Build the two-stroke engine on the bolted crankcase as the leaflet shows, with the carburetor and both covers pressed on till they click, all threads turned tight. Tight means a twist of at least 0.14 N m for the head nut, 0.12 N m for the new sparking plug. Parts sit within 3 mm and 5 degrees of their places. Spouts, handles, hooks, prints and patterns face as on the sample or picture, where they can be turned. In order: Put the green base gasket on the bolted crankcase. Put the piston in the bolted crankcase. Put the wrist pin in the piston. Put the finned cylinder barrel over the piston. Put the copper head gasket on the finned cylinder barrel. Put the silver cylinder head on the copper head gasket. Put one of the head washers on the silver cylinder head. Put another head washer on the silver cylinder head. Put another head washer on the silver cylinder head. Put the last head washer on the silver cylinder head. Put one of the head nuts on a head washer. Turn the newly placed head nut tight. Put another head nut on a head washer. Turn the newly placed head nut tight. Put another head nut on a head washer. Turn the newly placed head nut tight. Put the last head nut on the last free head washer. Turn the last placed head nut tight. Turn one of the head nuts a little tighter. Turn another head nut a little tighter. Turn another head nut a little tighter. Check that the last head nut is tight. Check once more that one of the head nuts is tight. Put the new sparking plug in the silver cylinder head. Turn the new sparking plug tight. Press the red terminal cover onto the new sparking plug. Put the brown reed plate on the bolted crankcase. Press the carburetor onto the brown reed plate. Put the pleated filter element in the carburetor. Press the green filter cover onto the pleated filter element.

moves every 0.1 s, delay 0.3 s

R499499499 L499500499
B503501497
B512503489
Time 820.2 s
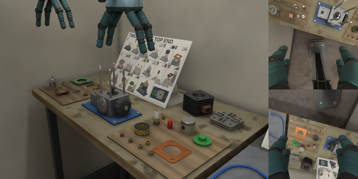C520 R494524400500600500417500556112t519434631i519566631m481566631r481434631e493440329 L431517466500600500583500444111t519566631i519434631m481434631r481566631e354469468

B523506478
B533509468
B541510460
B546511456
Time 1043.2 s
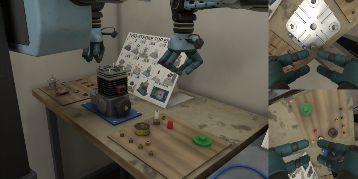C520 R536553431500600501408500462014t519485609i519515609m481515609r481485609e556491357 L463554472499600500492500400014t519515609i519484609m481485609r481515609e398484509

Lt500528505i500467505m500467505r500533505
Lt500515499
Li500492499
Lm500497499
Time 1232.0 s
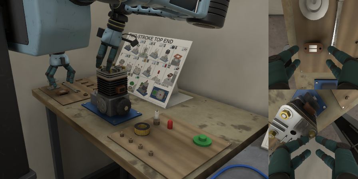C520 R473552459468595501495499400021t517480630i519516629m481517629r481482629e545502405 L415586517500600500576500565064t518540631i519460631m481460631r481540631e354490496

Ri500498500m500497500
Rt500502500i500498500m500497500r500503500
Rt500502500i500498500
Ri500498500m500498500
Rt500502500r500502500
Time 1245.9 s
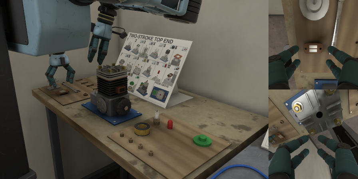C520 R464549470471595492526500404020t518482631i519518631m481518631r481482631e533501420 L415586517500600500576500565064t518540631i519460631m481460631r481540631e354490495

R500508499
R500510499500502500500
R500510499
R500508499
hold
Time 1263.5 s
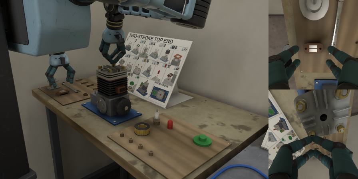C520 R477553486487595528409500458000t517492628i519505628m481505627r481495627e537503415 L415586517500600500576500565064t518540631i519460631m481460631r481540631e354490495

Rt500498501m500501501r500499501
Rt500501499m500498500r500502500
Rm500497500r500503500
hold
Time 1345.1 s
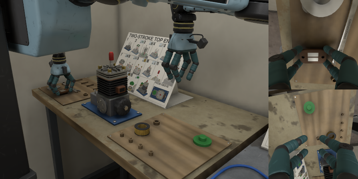C520 R536554431499600500416500446026t519480630i519521631m481521631r481479631e556496357 L415597517499600500570500571045t519530631i519468631m481467631r481532631e358494498

L500490499
L500494499
hold
hold
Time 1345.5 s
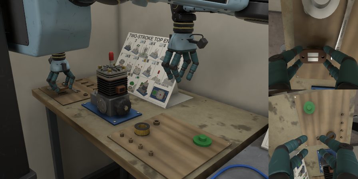C520 R536554431499600500416500446026t519480630i519521631m481521631r481479631e556496357 L415593517500600501570500571045t519530631i519468631m481467631r481532631e356493497

hold
L499497499
L500494499
L501488498
L505483496
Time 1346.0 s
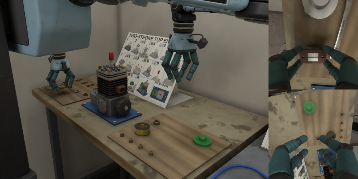C520 R536554431499600500416500446026t519480630i519521631m481521631r481479631e556496357 L415592517499600500570500571045t519530631i519468631m481467631r481532631e356492497

L515480490500501500500
L527480483
L541482475500502500500e526496517
L550484469500503500500
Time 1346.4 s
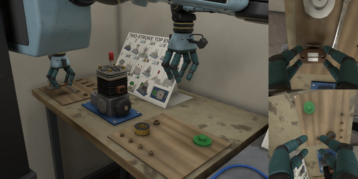C520 R536554431499600500416500446026t519480630i519521631m481521631r481479631e556496357 L416588516499600501570500571045t519530631i519468631m481467631r481532631e355492496

L556485466500503500500
L558486464499503500500
L559487463499503499500
L558489464500503499500e558499516
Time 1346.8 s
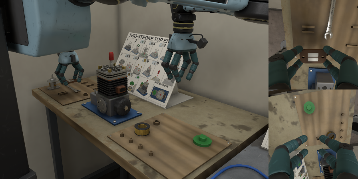C520 R536554431499600500416500446026t519480630i519521631m481521631r481479631e556496357 L430582508499600501572500569045t519530631i519468631m481467631r481532631e361491500

L554494466500503499500
L548499470
L536503477
L523505484500501499500
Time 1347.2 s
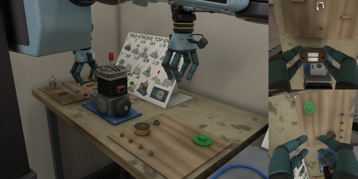C520 R536554431499600500416500446026t519480630i519521631m481521631r481479631e556496357 L450578496499600501575500567045t519530631i519468631m481467631r481532631e379491508

L511504491
hold
hold
hold
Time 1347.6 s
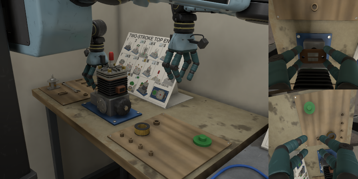C520 R536554431499600500416500446026t519480630i519521631m481521631r481479631e556496357 L463579489499600501576500565045t519530631i519468631m481467631r481532631e395493509

hold
hold
hold
L498500501
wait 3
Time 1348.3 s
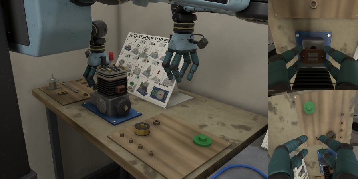C520 R536554431499600500416500446026t519480630i519521631m481521631r481479631e556496357 L463579489500600501576500565045t519530631i519468631m481467631r481532631e396493509

hold
L499500499
L499501499
L499503499499501499500
L500505500
L499506500
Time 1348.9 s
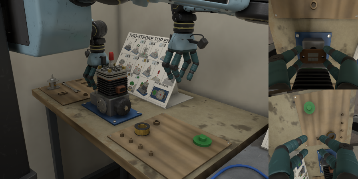C520 R536554431499600500416500446026t519480630i519521631m481521631r481479631e556496357 L463579489500600501576500565045t519530631i519468631m481467631r481532631e396493509

L499506500
L499507499
L499507499
L499507499
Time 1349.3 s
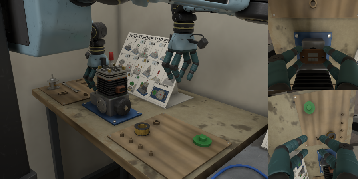C520 R536554431499600500416500446026t519480630i519521631m481521631r481479631e556496357 L463581489501600500576500564045t519530631i519468631m481467631r481532631e396494509

L499506500
L499506499
L499507499
L499507499
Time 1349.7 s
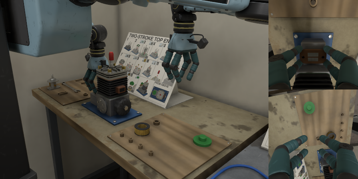C520 R536554431499600500416500446026t519480630i519521631m481521631r481479631e556496357 L463584489501600500576500565045t519530631i519469631m481467631r481532631e397495509

L499507500
L499506500
L499499499t499496500i501509499m501510499r501490498
Lt499496500i501509499m501510499r501490498
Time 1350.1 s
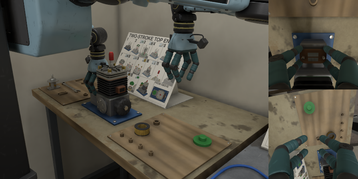C520 R536554431499600500416500446026t519480630i519521631m481521631r481479631e556496357 L463586489501600500576500564045t519530631i519469631m481467631r481532631e397496509

L499499500i501509499m501510499r501490498
Li501509498m501510498r501490498
hold
hold
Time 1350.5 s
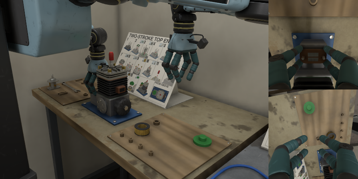C520 R536554431499600500416500446026t519480630i519521631m481521631r481479631e556496357 L463586489501600500576499564046t519531631i519469631m481467631r481532631e397497509

Lt500496499i501506499m501507499r501493499
Lt500499500i500502500m500502500r500498500
Lt500501500i500498500m500498500r500501500
Lt500503500i500497500m500496500r500503500
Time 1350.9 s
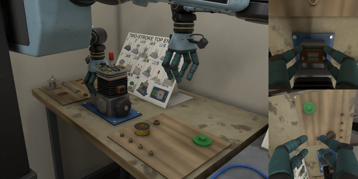C520 R536554431499600500416500446026t519480630i519521631m481521631r481479631e556496357 L463586489501600500576500564045t519531631i519469631m481468631r481532631e397497509

Lt500505500i500495500m500495500r500504500
Lr500504500
Lm500499500
Li500499500r500501500
Lt500501500
